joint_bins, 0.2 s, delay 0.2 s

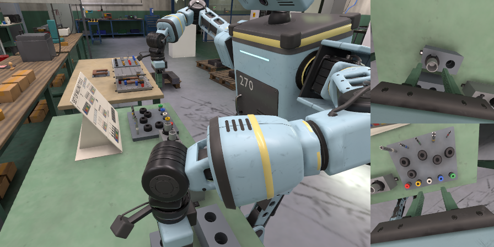R joints -15 120 16 117 -71 67 -146, 376 -402 1059, -1 -1 -100, -1 -100 1, 43. L joints 113 51 -117 78 -79 74 -157, 532 403 982, -1 0 -100, -1 -100 0, 49. Torso joints 498. Base. Camera 592 655 1413, -28 -83 -48, -95 32 1

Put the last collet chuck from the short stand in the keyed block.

128 128 128 128 128 128 128 100 121 127 128 126 126 122 129 114 128 128 128 128
